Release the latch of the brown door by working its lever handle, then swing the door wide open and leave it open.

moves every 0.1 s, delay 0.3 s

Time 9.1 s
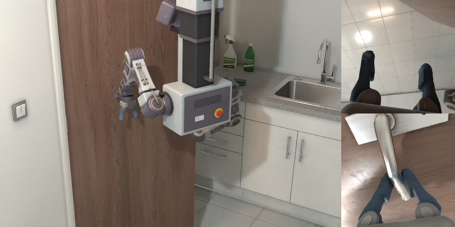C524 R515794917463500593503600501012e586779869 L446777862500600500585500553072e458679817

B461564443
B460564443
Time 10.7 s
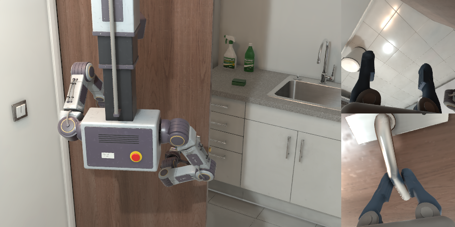C524 R512794809530500596503600499012e537779728 L422777809500600500599500489072e404679766

B473542462
B475539465
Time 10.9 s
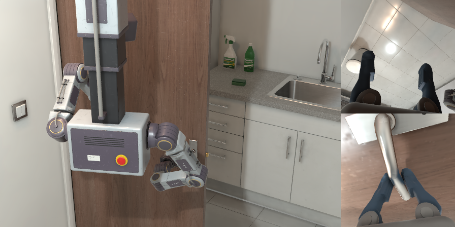C524 R508794798536500593503600499012e527779716 L418777805500600500598500482072e397679763

B477535468
B479532471
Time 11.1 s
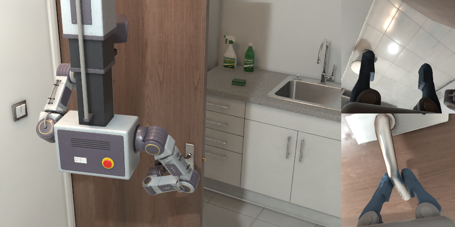C524 R503794789542500591503600499012e517779705 L413777801500600500597500476072e390679761

B481529474
B483526477
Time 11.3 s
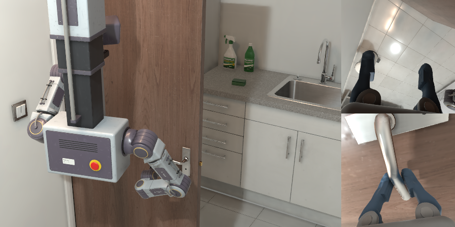C524 R498794781547500588503600498012e507779697 L410777798500600500596500471072e384679760

B485522480
B487518483
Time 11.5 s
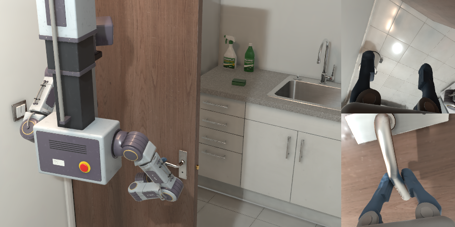C524 R494794775551500586503600498012e499779690 L406777796500600500594500467072e379679759

B490514486
B493511490
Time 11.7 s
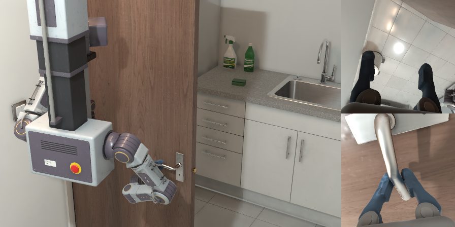C524 R491794770554500584502600498012e493779685 L404777794500600500593500463072e375679758

B495507494
B498504497
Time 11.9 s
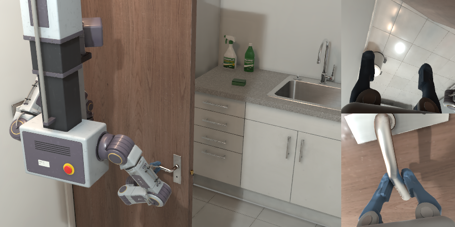C524 R488794767556500583502600498011e488779682 L401777793500600500592500461072e372679758

hold
hold
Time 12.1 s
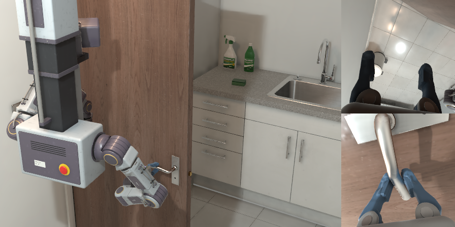C524 R486794764558500582502600498011e485779680 L400777792500600500591500459072e370679757

hold
hold
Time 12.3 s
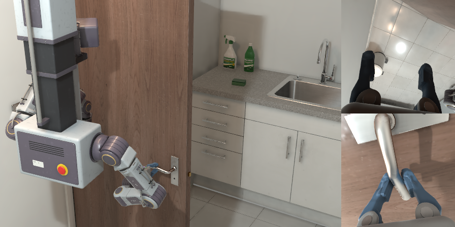C524 R486794764558500581502600498011e483779679 L400777792500600500591500459072e369679757

R496500503500500500535
hold
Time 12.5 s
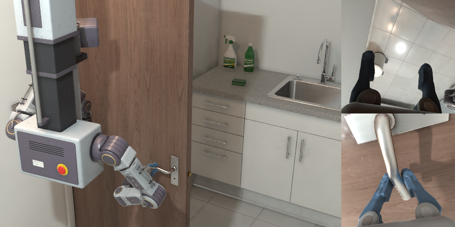C524 R486794764558500582502600498011e484779679 L400777792500600500591500459072e369679758

hold
hold
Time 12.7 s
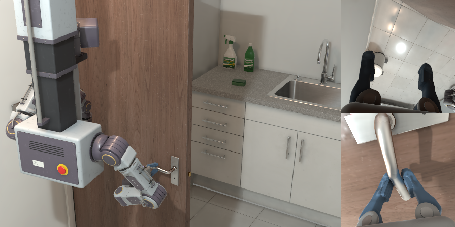C524 R486794764558500582502600498011e484779679 L400777792500600500591500459072e369679757

hold
hold
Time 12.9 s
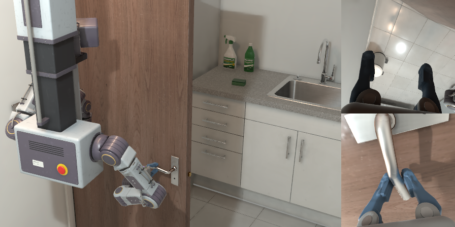C524 R485794765558501582503600497014e484779679 L399777793500600500591500459072e369679757

hold
hold
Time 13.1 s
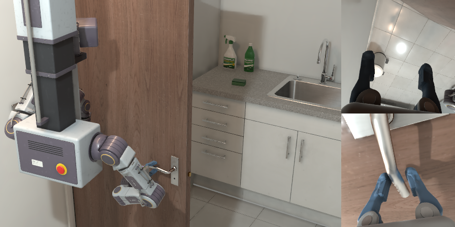C524 R484794765558500582503600498028e483779679 L399777793500600500591500459072e369679758

hold
R495500493
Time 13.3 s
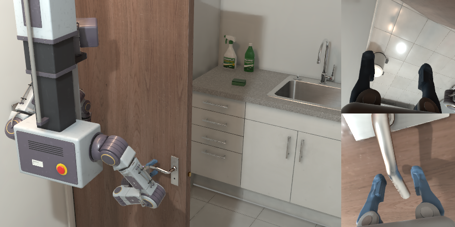C524 R485794765558500582502600498046e484779679 L399777793500600500591500459072e369679757

R488500483
R478501469
